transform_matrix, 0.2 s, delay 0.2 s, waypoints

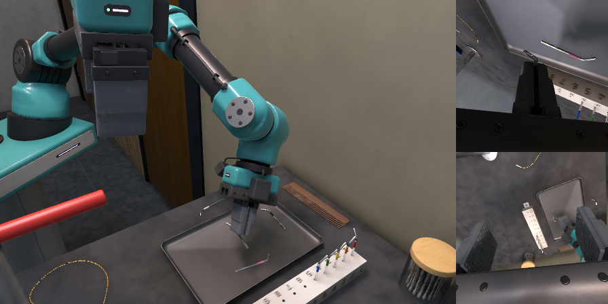R 753 -216 400, -9 -10 -99, -79 62 1, 94. L 798 -17 83, 6 -60 -80, 69 61 -40, 2. Camera 992 -433 530, -40 75 -53, 88 47 0
right matrix: -0.610 -0.787 -0.087 0.753 -0.781 0.617 -0.104 -0.216 0.135 0.005 -0.991 0.400; gripper: 0.094
left matrix: -0.723 0.688 0.059 0.798 0.527 0.605 -0.596 -0.017 -0.446 -0.400 -0.800 0.083; gripper: 0.002

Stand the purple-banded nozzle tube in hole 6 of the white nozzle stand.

right matrix: -0.620 -0.780 -0.085 0.753 -0.774 0.626 -0.101 -0.216 0.132 0.003 -0.991 0.400
left matrix: -0.971 0.048 0.236 0.836 -0.144 0.668 -0.730 -0.007 -0.193 -0.743 -0.641 0.092; gripper: 0.000
